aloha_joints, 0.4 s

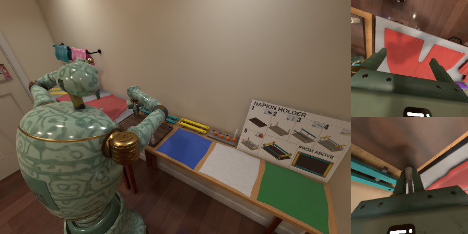R joints 99 -3 -81 72 101 -95 50, 582 122 40, 20 25 -95, -78 62 0, 17. L joints 125 74 -81 118 164 -143 104, 432 356 190, 0 0 -100, 0 100 0, 110. Torso joints 174. Base. Camera -167 -610 687, 73 39 -57, 47 -88 0
[2.178, 1.288, -1.417, 2.055, 2.855, -2.494, 1.810, 1.00, 1.721, -0.050, -1.411, 1.252, 1.756, -1.650, 0.881, 0.15, 0.174, 0.000, 0.000, 0.000]

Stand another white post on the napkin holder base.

[2.181, 1.289, -1.418, 2.055, 2.858, -2.496, 1.811, 1.00, 1.726, -0.055, -1.411, 1.243, 1.770, -1.660, 0.881, 0.32, 0.173, 0.000, 0.000, 0.000]
